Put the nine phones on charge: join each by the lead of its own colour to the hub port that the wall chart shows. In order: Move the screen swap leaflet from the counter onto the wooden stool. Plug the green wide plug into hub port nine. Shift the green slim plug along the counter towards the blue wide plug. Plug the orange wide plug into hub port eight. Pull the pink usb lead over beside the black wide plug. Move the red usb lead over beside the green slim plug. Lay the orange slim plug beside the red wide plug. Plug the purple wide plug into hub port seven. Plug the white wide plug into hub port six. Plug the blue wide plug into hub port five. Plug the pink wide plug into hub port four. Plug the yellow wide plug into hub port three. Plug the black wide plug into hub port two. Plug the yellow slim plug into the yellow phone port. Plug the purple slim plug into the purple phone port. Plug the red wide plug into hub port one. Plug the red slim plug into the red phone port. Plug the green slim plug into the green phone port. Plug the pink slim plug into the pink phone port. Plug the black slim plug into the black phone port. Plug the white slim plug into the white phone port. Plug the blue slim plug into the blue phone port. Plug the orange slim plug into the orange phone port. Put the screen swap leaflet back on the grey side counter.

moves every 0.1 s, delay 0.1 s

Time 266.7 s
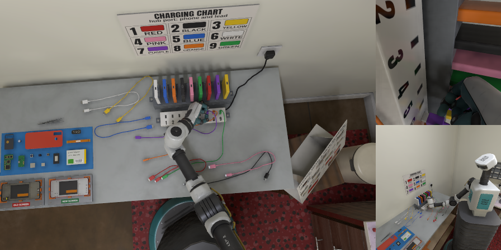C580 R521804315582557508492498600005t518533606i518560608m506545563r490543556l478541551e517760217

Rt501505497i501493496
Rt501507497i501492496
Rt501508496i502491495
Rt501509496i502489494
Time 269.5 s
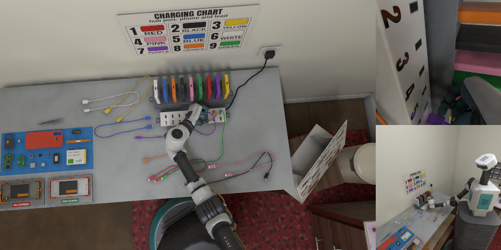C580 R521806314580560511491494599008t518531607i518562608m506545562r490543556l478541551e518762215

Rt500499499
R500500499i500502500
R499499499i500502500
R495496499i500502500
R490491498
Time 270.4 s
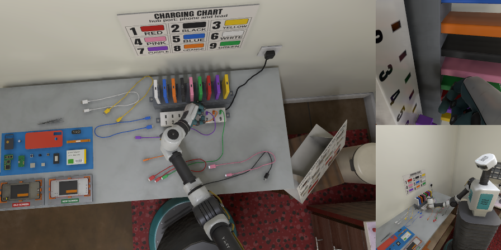C580 R516800313580560511491494599011t518529606i517566608m506544566r490542558l478541552e516762214

R488465484501503510500m500500505r500500504
R497462481502506518500r500500502l500500502
R510467485502507526500r500500502
R519473493501506531500i500499499m500500501
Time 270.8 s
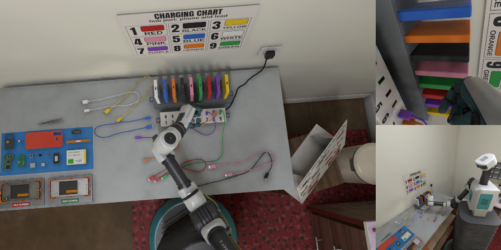C580 R511784306568573508498491600012t517528606i517566608m506543573r490541564l478540557e516764208

R522479498500504531500r500499501l500500502
R518483499500503527500r500499501
R512487498500502520500l501500501
R508491498500501514500r500499501
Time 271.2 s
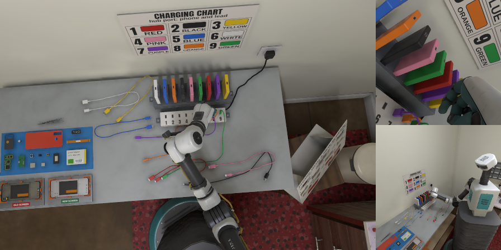C580 R518777305536593506507491599012t517528606i517566608m506543574r490541565l478540559e527766211

R504495499500500508500l501499501
Rr500500501
R500500499
hold
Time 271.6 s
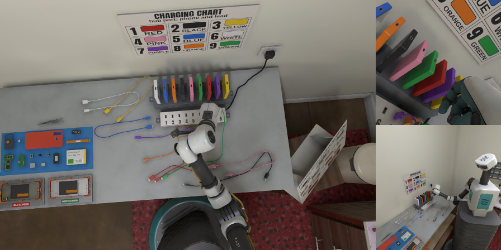C580 R520775305523597506509492599012t517528606i517566607m506543574r490540566l479539560e534766212

hold
B503505502
B510515507
B517528512
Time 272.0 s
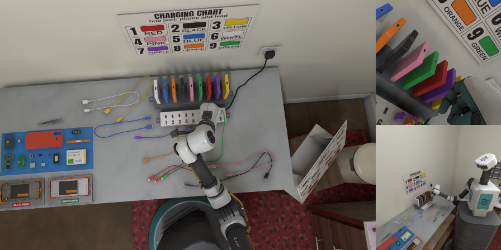C580 R518775305522597506508492599012t517528606i517566607m506543574r490540566l479539560e533766212

B523539516
B528547519
B530550521
B529549521
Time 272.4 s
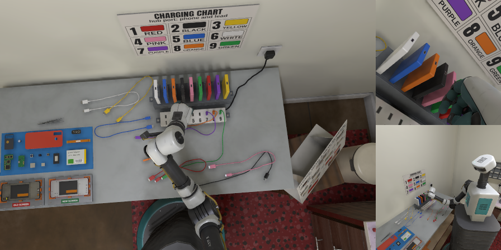C580 R488774305522597508503492600012t517528606i517566607m506543574r490540566l479539560e512766213

B526544519
B522536515
B516525511
B508513506
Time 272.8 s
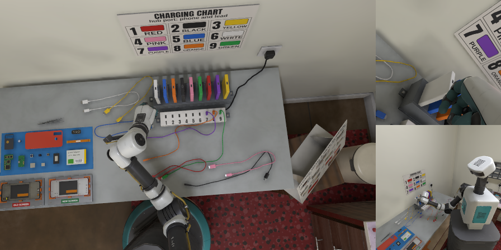C580 R459775304523597509498492600012t517528606i517566607m506543574r490540566l479539560e486766213

B504507503
B509512506
B518523511
B527534516
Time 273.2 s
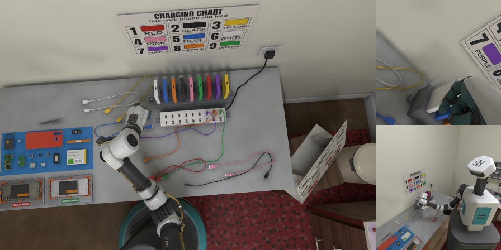C580 R452775303521597509496492600012t517528606i517566607m506543574r490540566l479539560e478766213

B532542520
B535546522
B535546521
B531541519
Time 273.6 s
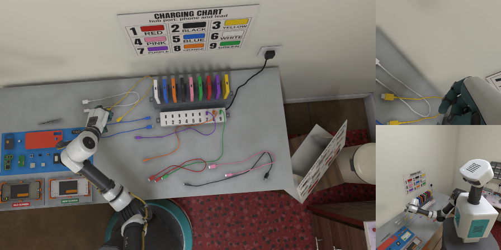C580 R414775301522597511490492599012t517528606i517566607m506543574r490540566l479539560e453766214

B525533516
B518523512
B510512506
hold
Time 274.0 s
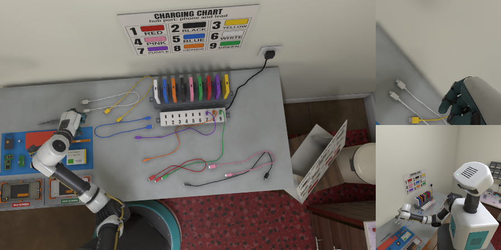C580 R392774299521597512486491599012t517528606i517566607m506543574r490540566l479539560e433766214

hold
hold
hold
hold
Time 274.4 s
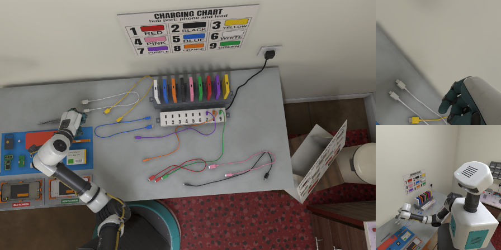C580 R394775300521597511486492599012t517528606i517566607m506543574r490540566l479539560e432766214

hold
hold
hold
hold
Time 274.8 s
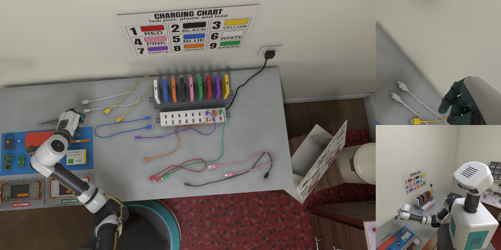C580 R393775299521597511486492599012t517528606i517566607m506543574r490540566l479539560e431766214

hold
R502507511499501506500
R503513523498502513500
R506521538497503520500
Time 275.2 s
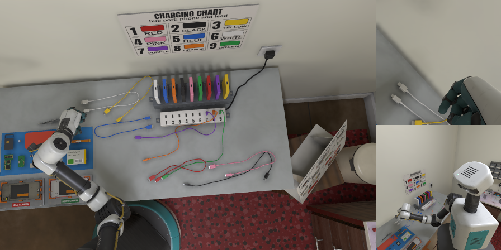C580 R392776302516598510487492599012t517528606i517566607m506543574r490540566l479539560e432766215

R508527547496504527500
R509531552495505532500
R509533550495505534500
R504533539496505530500
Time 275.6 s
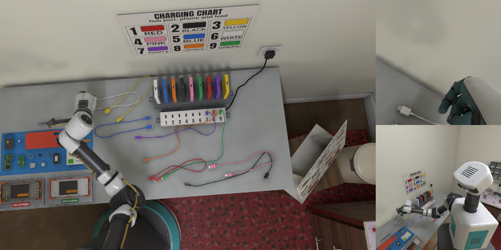C580 R394787322478597504495495600012t517528606i517566607m506543574r490540566l479539560e446760226

R498532525498505524500
R493528512499503514500
R491523504
R494513500
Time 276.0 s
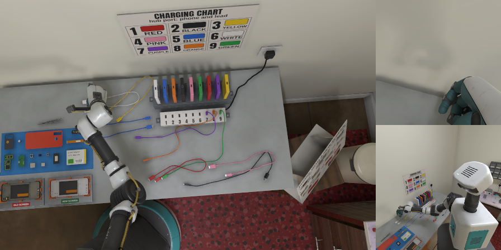C580 R391800331451587503502498600012t517528606i517566607m506543574r490540566l479539560e446756230

hold
hold
hold
hold
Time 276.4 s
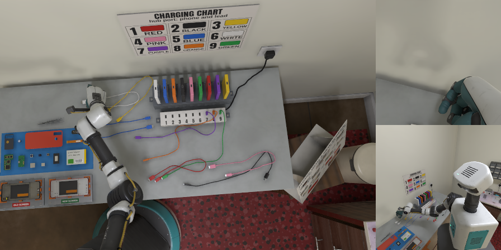C580 R390801331451587503502498600012t517528606i517566607m506543574r490540566l479539560e445756230

hold
R502501501
hold
hold
R502501500
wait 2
R497511501499501500500
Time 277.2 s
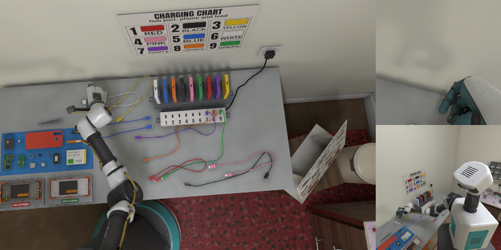C580 R390801331452587503502497600012t517528606i517566607m506543574r490540566l479539560e445756230

R493520502497502499500
R489527502496502499500
R488528502496502499500
R490526502496502499500
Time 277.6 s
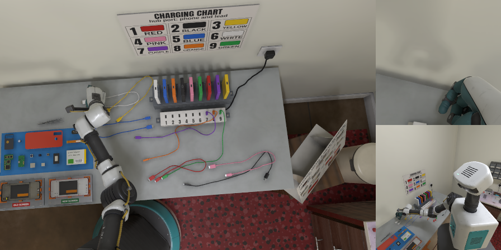C580 R387808332452588501504501600012t517528606i517566607m506543574r490540566l479539560e438755232

R492522501497502500500
R494517500
R495513499
R497509500
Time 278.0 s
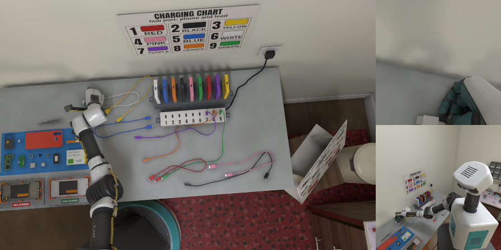C580 R383818332453588498506505600012t517528606i517566607m506543574r490540566l479539560e427750235

R498507499
hold
R501507498
Rt499505501i500496501
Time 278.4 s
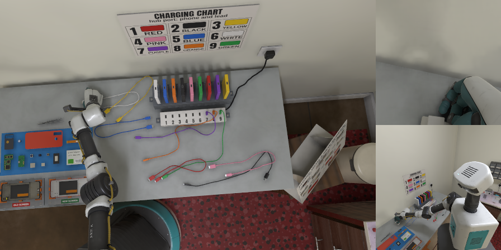C580 R382819333452588499506505600011t518528606i518566607m506543574r490540566l479539560e425748236

hold
Ri501496500
Ri501495500
Rt499503499i501495500
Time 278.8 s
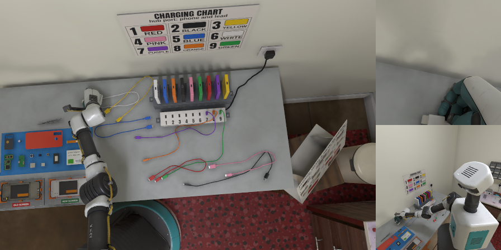C580 R381819333452588499506505600007t519531607i518562608m506543574r490540566l479539560e424748237

Rt499500499i499500500
Rt499504497i500497498m500500499r500500498l500501499
Rt500509495i501493496m500500497r500500497l500500497
Rt500512494i502490495l501500497
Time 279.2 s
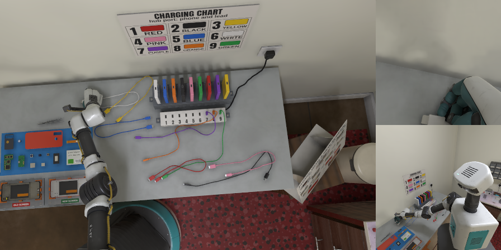C580 R381819333452588499506505600005t519532606i518560607m506543574r490540565l479539559e424748237

Rt500510495m500500497r500500497l501500497
Rt500511495i502488495m500500497r500500497l501501497
Rm500500497r500500497
Rm500500497r500500497l500500498
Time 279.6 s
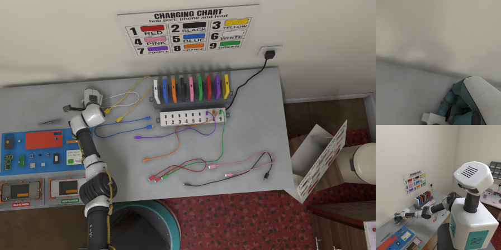C580 R381819333453588499506505600004t520533606i519560607m506543570r490540562l479539556e424748237

Rm500500497r500500497l500500498
hold
Rt499512494m500500497r500501498l500501498
hold
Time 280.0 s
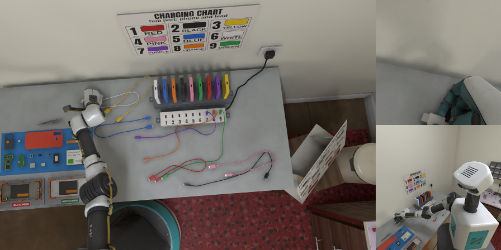C580 R381819333452588499506504600004t520533606i518560607m506543566r490540559l479540553e424748236

R503503497
R503497498m500501498r499501499l500501499
R503489498
R503477500t500510495i502489494m500501499
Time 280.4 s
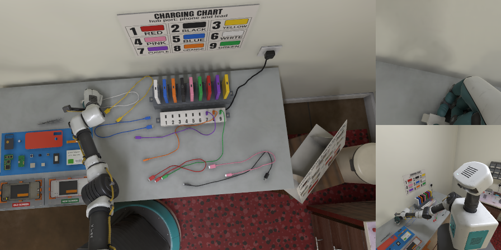C580 R381818332453588498506505600004t519533606i518560608m506544563r490541557l479541552e425749236

R499468502502500499500t500506497i502492496m500501499r500501499l500501499
R489460506507500496500t499504498i501494497
R482453509512501493500r500501499
R480446510515502491500r500501499
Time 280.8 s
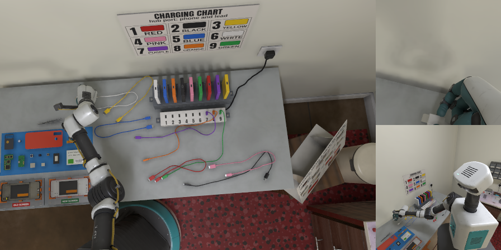C580 R379803334456590504506498600005t518533606i518560608m506545562r490542556l478542551e429753233

R485441509516503491500
R492438507516504491500t500506497i502492495
R499438506515504491500t500507497i502491495
R502438505514504491500t500509496i502490494
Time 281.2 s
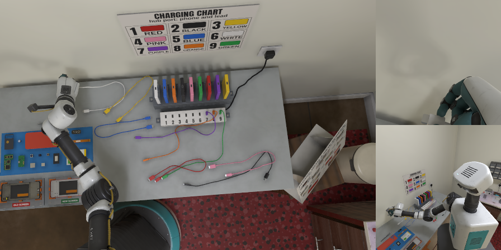C580 R373778339470592527509475596005t518533606i518560608m506545562r490543556l478542551e424753231

R504438505512505491500t501510495i502489493
R505437504511505491500t501511494i502488493
R506439503509505491500t501510495i502489494
R508439502507505491500t500511495
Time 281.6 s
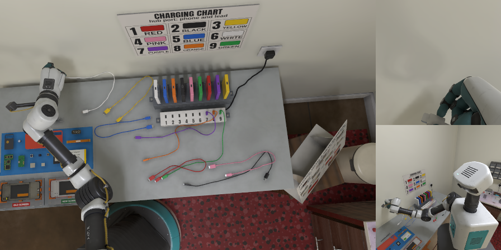C580 R375751341485588544511457590005t519533607i518559608m506545562r490543556l478542551e420750233

R510438502505506491500i502488493
R511438501503506491500t500512494
R512438500502505491500t500509496i502491495
R513440497501505491500t499505498i501494497
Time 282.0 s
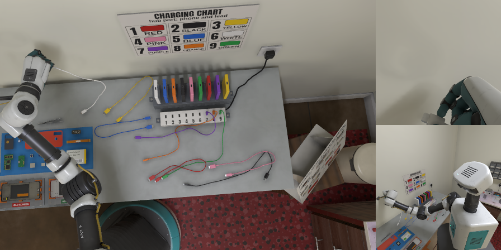C580 R380721342502586551512449585005t519532607i518559608m506545562r490543556l478542551e411738240

R514440493500505491500t499504498i501495497
R515439488499505491500
R516442482499505491500
R517445476499505491500
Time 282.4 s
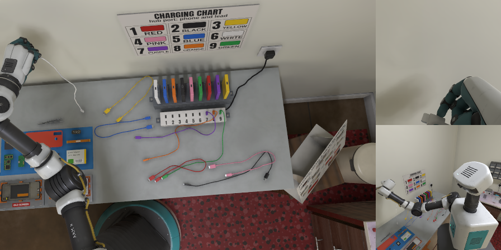C580 R385698338515585550511449585005t518532607i518559608m506545562r490543556l478542551e405727243

R517449469498505491500
R516455461498505491500
R513466453498505491500t500505498i501494497
R510478446497505491500t500506497i501493496
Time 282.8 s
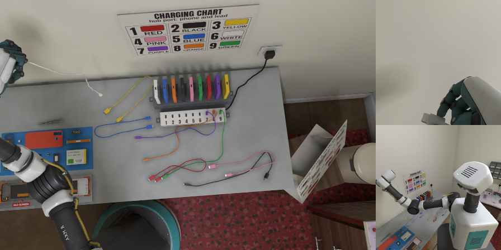C580 R391678323530584546511449585005t518532607i518559608m506545562r490543556l478542551e398716244

R508487440497505491500t500508496i502492495
R506495438497505491500t500509496i502490495
R505501440496504491500t500510495i502489494
R504505445496504492500t501511494i502488493
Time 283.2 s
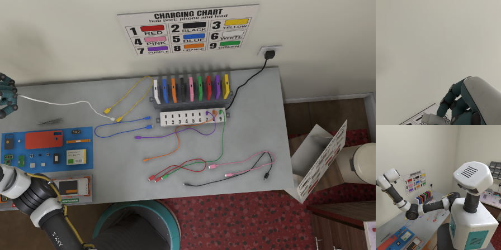C580 R393672298543580541510451586005t518532607i518559608m506545562r490543556l478542551e388717236

R504506453496504493500
R503506466497503495500
R503505480498502497500
R503504491t499511495i502489494
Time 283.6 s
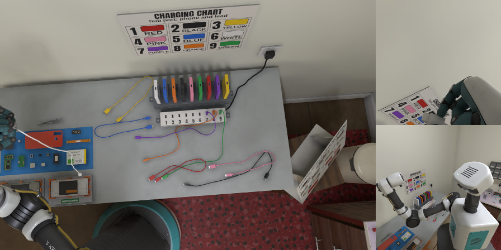C580 R394673280551578536510454588005t519532607i518559608m506545562r490543556l478542551e380720225

Rt499507497i501493496
Rt499504498i501495497
hold
hold
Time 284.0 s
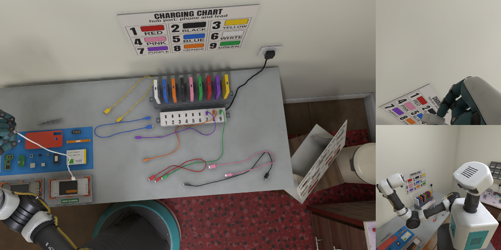C580 R394674278552578535510454588005t519532607i518559608m506545562r490543556l478542551e379721223

hold
hold
hold
hold
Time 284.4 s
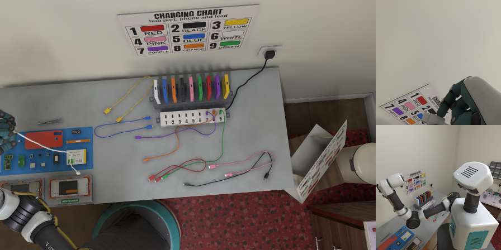C580 R394674278552578534510454588005t519532607i518559608m506545562r490543556l478542551e379721223

hold
hold
hold
hold
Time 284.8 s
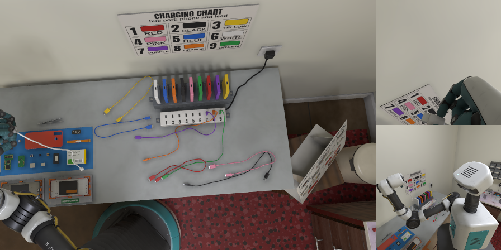C580 R394674279552578535510454588005t519532607i518559608m506545562r490543556l478542551e379721223

hold
hold
hold
hold
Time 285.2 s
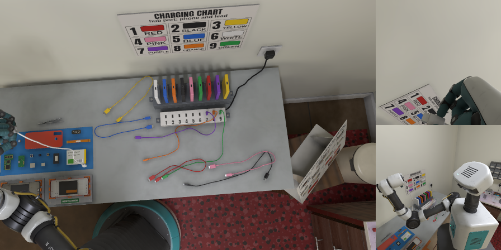C580 R394674279552578535510454588005t519532607i518559608m506545562r490543556l478542551e379721223

hold
hold
hold
hold
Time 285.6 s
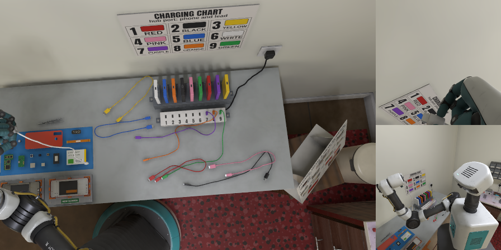C580 R394674279552578535510454588005t519532607i518559608m506545562r490543556l478542551e379721223

hold
hold
hold
hold
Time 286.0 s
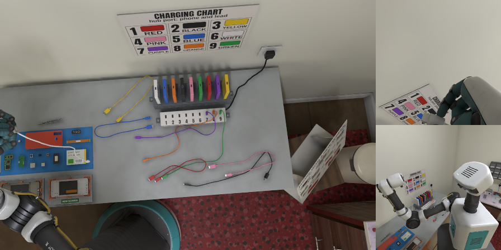C580 R394674279552578535510454588005t519532607i518559608m506545562r490543556l478542551e379721223

hold
hold
hold
hold
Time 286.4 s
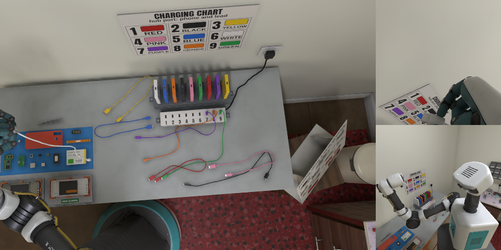C580 R394674279552578535510454588005t519532607i518559608m506545562r490543556l478542551e379721223

hold
hold
hold
hold
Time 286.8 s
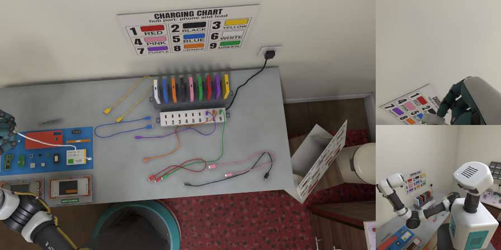C580 R394674279552578535510454588005t519532607i518559608m506545562r490543556l478542551e379721223

hold
hold
hold
hold
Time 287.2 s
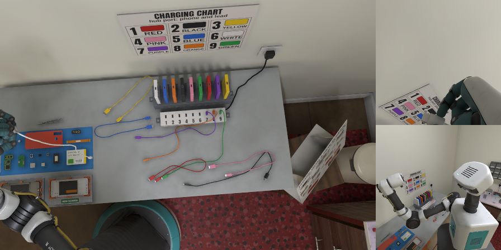C580 R394674279552578535510454588005t519532607i518559608m506545562r490543556l478542551e379721223

hold
hold
hold
hold
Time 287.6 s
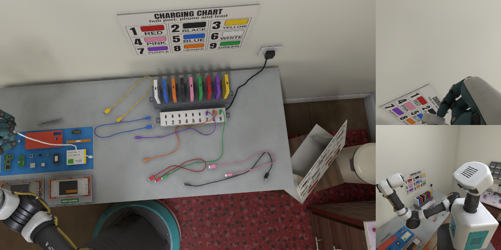C580 R394674279552578535510454588005t519532607i518559608m506545562r490543556l478542551e379721223

hold
hold
hold
hold
